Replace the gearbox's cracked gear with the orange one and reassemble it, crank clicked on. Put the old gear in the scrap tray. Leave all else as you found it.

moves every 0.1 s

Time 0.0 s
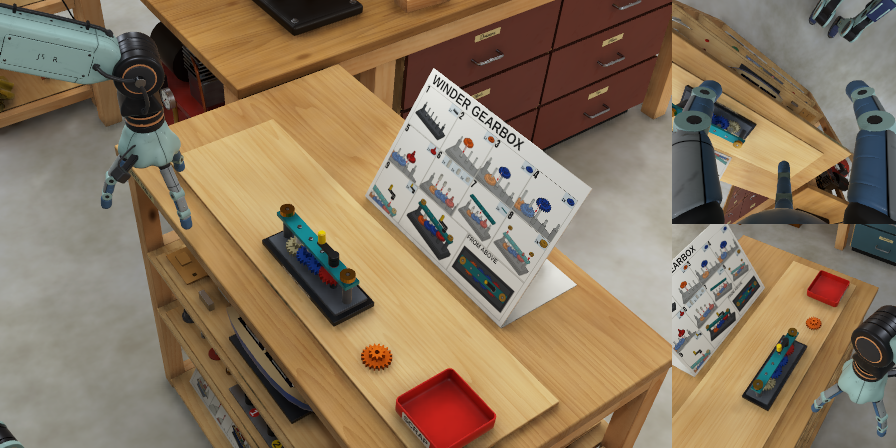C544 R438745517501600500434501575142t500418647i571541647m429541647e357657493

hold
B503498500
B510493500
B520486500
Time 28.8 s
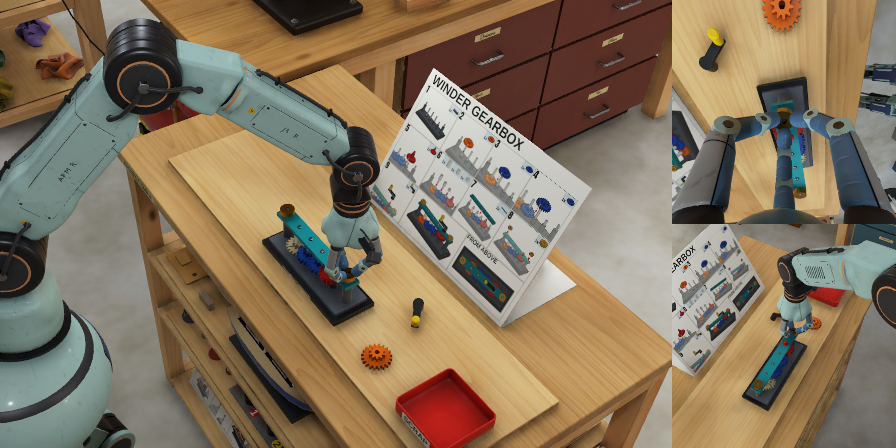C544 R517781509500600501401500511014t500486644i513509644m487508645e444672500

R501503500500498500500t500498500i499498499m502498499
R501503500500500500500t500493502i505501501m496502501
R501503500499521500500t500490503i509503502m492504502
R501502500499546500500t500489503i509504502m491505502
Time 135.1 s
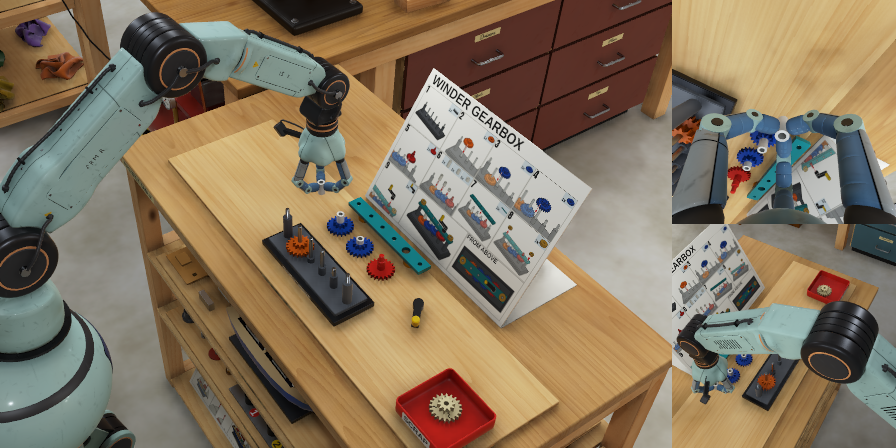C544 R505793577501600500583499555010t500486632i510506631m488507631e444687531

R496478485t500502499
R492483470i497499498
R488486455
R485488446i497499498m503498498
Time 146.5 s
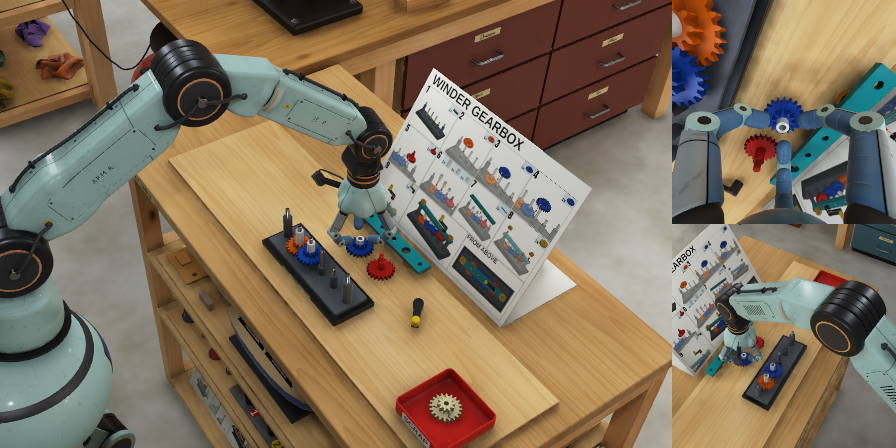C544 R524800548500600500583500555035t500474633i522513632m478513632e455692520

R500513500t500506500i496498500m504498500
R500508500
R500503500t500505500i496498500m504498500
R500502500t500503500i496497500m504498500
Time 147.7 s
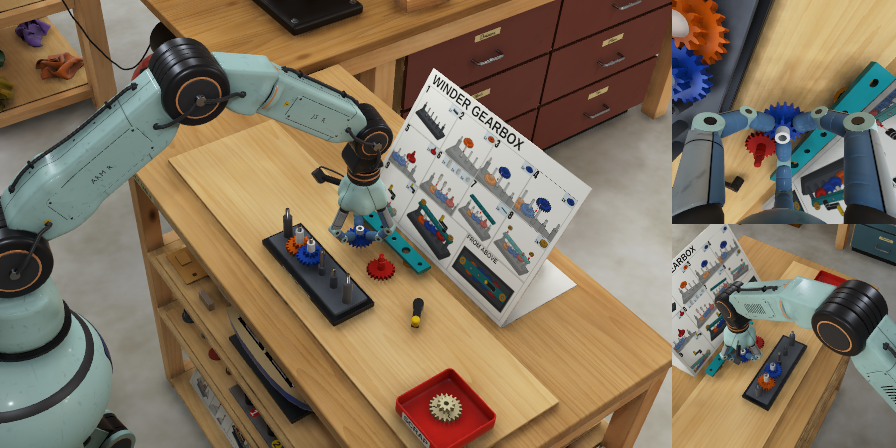C544 R524798548500600500583500555024t500480632i517510632m482510632e454690519

R489476486
R480476475
R472477466
R470479464
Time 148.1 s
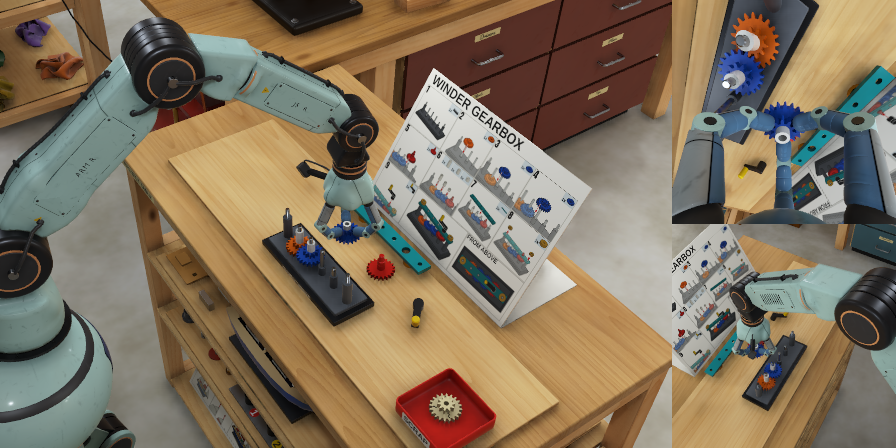C544 R515787538501600500583499555024t500480632i517510632m482510632e445678513

R473483466
R480492475
R488501485
R495503494
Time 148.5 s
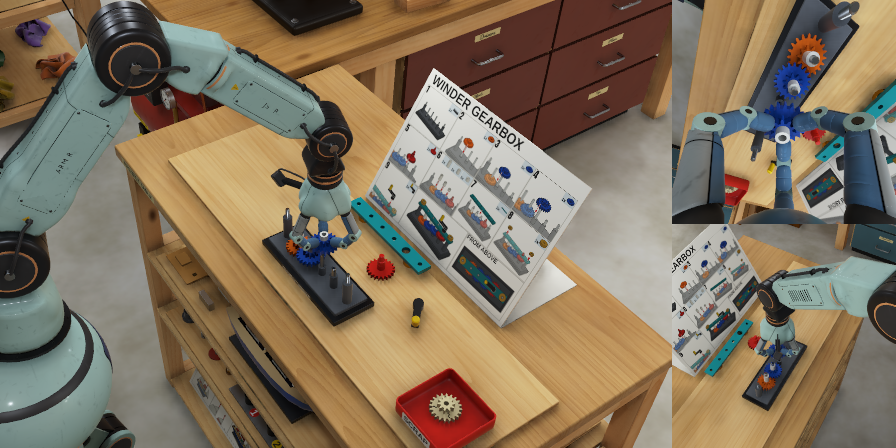C544 R506783527501600500583499555024t500480632i517510632m482510632e438669507

R499501498
hold
hold
R500501499500497501500
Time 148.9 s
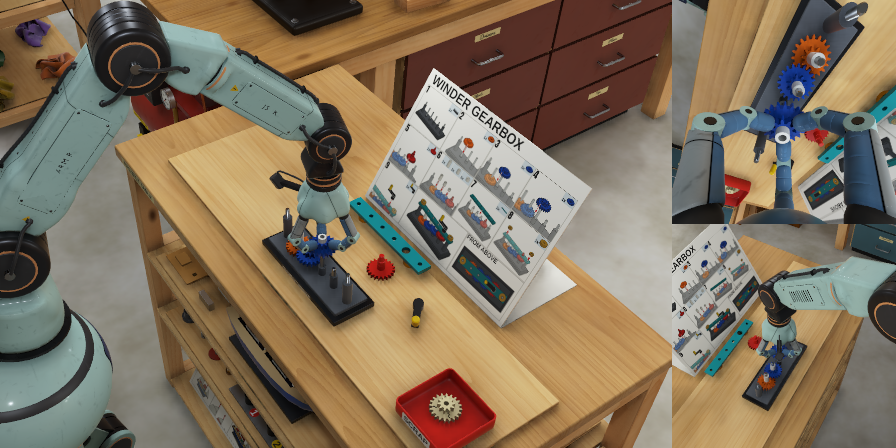C544 R506783527500600500583500556024t500480632i517510632m482510632e438669507

R500502499500495500500
R500505499
R500507500500499500500
R500508500
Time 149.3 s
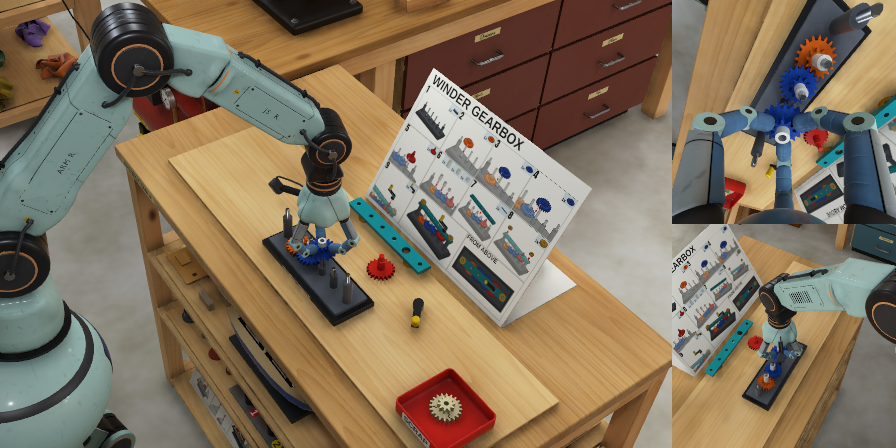C544 R506785526500600500581500559024t500480632i517510632m482510632e439670507

R500508500
R500508500
R500509500
R500509500
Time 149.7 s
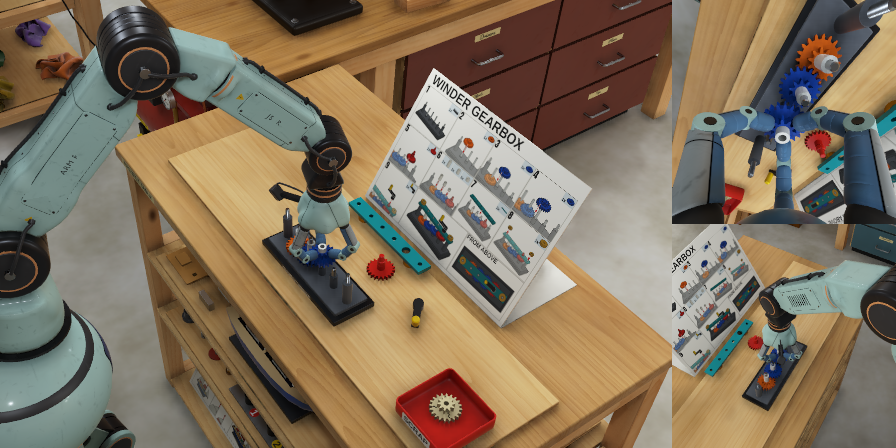C544 R506789526500600500581500559024t500480632i517510632m482510632e440672508

R500508500m505496497
R500508500
R500509500
R500508500
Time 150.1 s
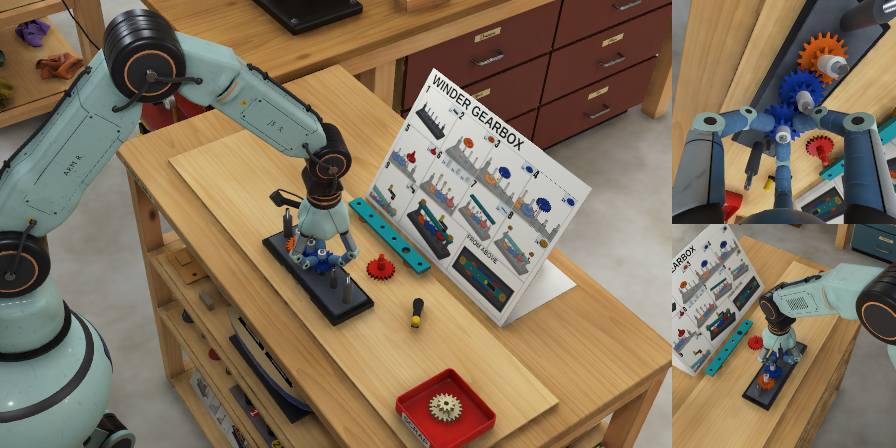C544 R506793526500600500581500559024t500480632i517510632m482509632e442673508

R500507500
R500504500
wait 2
Rt500502499i497498498m504498498
R500499500t500501499i499499499m501499499
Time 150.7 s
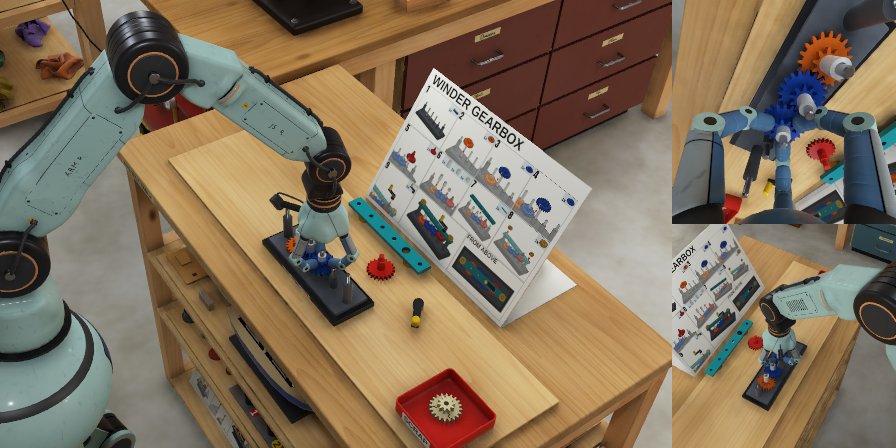C544 R506794526500600500581500559024t500480632i517509632m482509632e443674509

R500498500t500499500i501501500m499500500
R500497500t500497500i503502500m497502500
R500492500t500497500
R500486500
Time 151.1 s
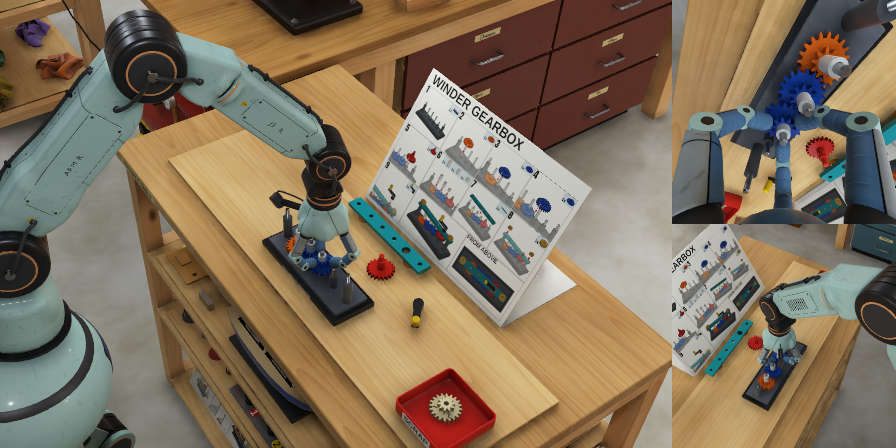C544 R506793526500600500581500559030t500477632i520511632m479510632e442673508

R500481500t500498500i501501500
R502480500t500501501i500501501m501501501
R513487503t500503499i497499499m503500499
R526498507t500503501i498499501m503499501
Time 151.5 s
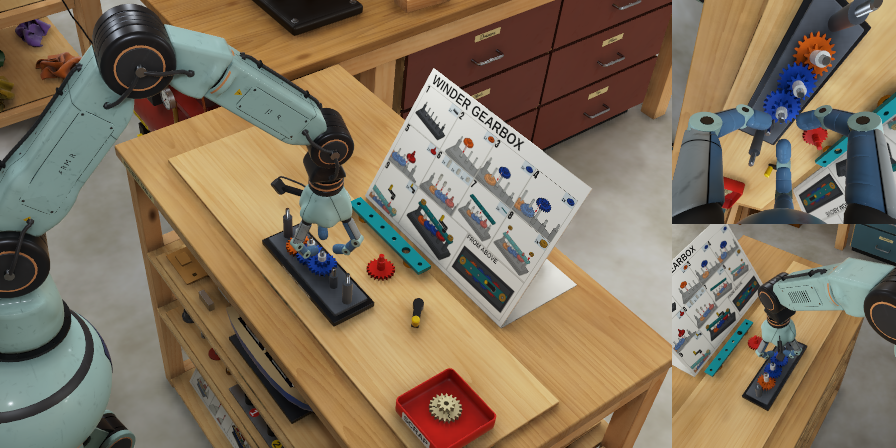C544 R508785527500600500581500559030t500477632i520512632m480512632e440671508

R538508511500501500500t500502499i498499499m502499499
R545514513t500499501i501500501m499500501
R543516512500501500500t500501499i498499499m502499499
R536516510t500499501i501500501m500500501
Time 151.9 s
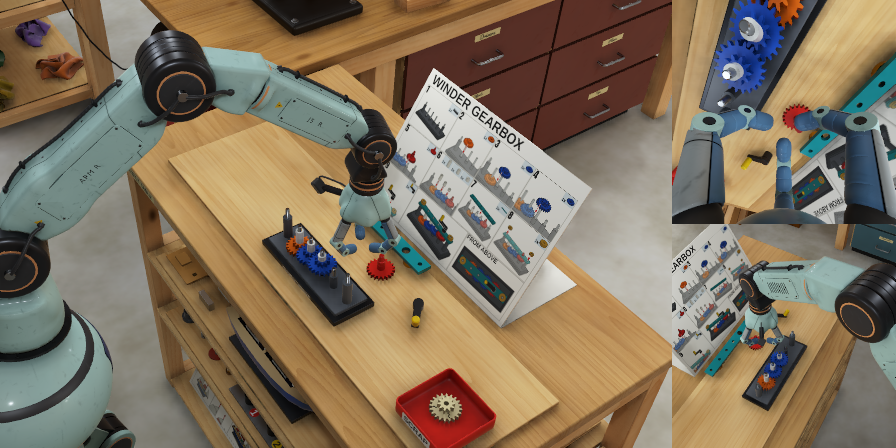C544 R524789531499600500581501558027t500478632i519511632m481511632e453685511

R525515507500501499500t500502499i497499499m503499499
R514512504t500500501i500500501m500500501
R505507502
hold
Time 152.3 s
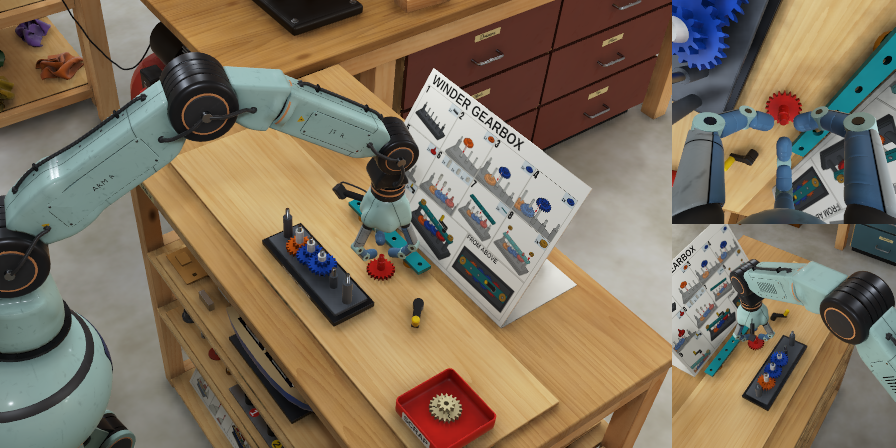C544 R533795533500600500582501557025t500479633i518510632m482510633e459693512

hold
hold
R500504500
R500508500
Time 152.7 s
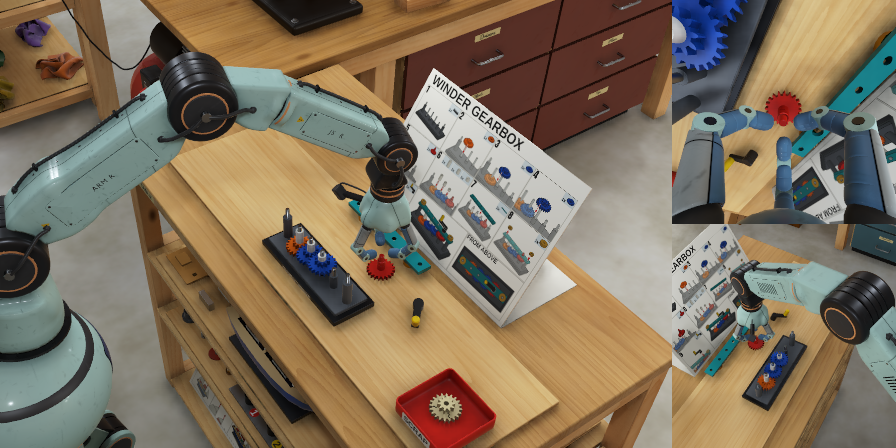C544 R533795533500600500582500557026t500479633i518510633m482510633e459693512

R500512500
R500514500
R500513500
R500510500t500505500i496497500m505497500
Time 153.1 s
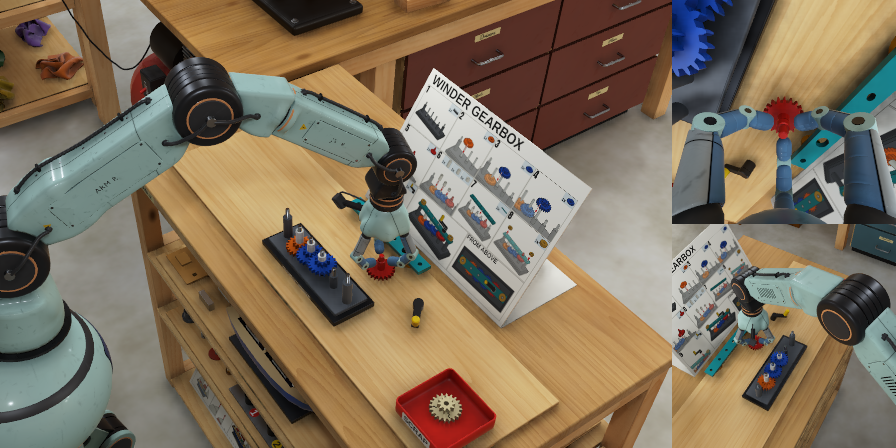C544 R533801533500600500582500557026t500479633i518510633m482510633e460696513

R500506500
Rt500505500i495497500m505497500
R500501500t500501499i498499499m502499499
Rt500503498i496498497m504497497
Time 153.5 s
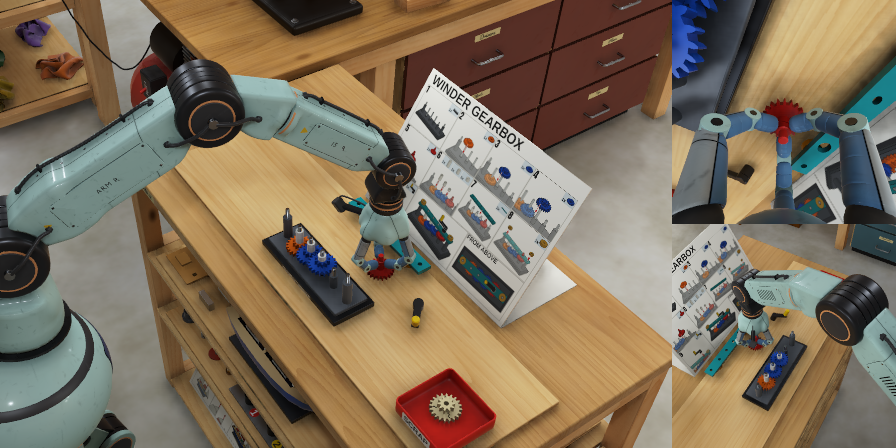C544 R533803533500600500582500557015t500484633i513507633m487508633e461696513

Rt500504497i495497496m505497496
R500498500t500502499i497499499m503498498
R500491500
R499484499t500502499i497499499m504498498
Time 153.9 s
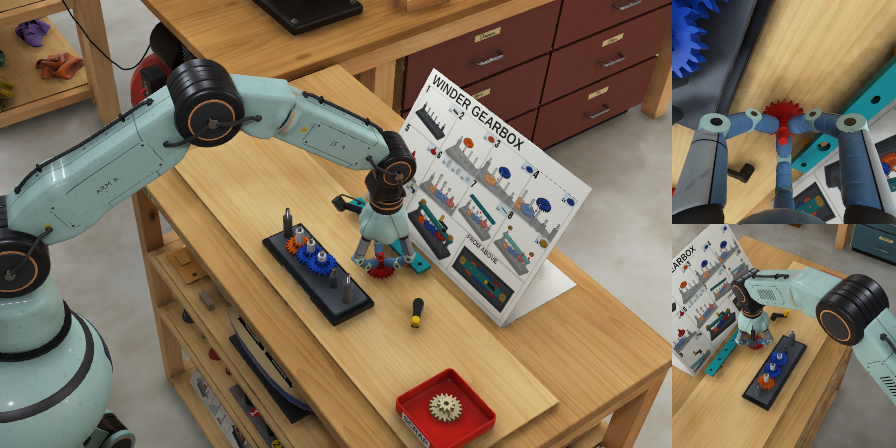C544 R533802533500600500582500557012t500485632i512507632m488507632e460696513

R497479497i496498498
R492476494
R479475486500501500500
R466476478
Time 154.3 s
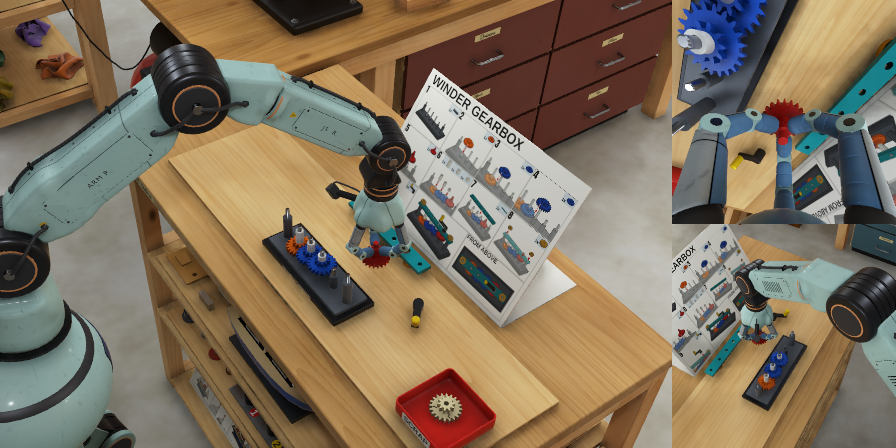C544 R529791530500600500582500557012t500485632i512507632m488507632e455686510

R461477473500501500500t500503498
R462481473i496498497m505497497
R471491480500501501500t500504498i495497497
R482500487i495497496m506496496
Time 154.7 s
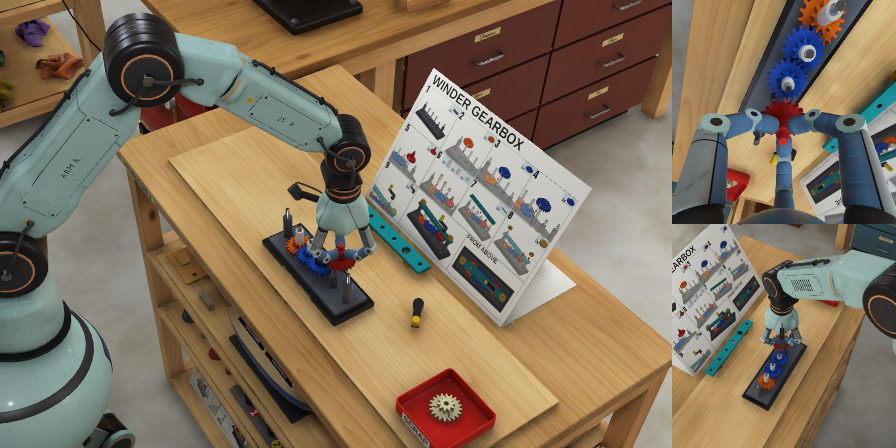C544 R513784520501600501583499556012t500485632i512506631m488507632e442672505

R492503494t500503498i496498497m504497497
Rt500502499i497498498m503498498
hold
hold
R500504499499502501500
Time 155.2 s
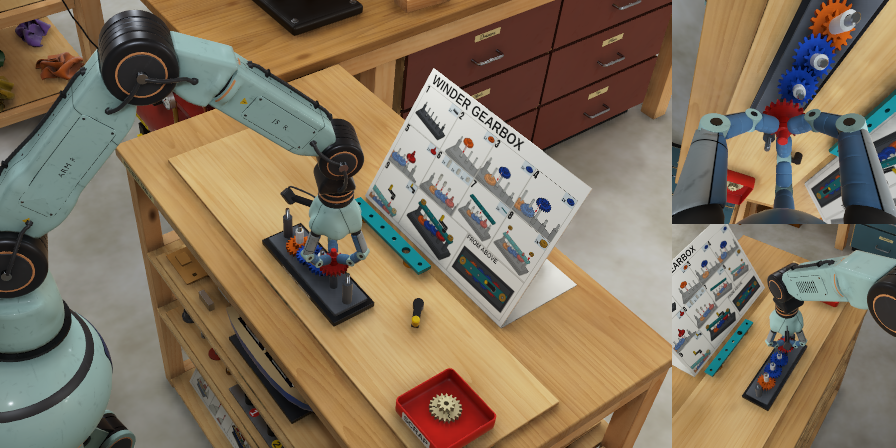C544 R511784519500600500583500556012t500485632i512506631m488507632e441671504

R501507499499503501500
R501509500
R500509500
R500509500
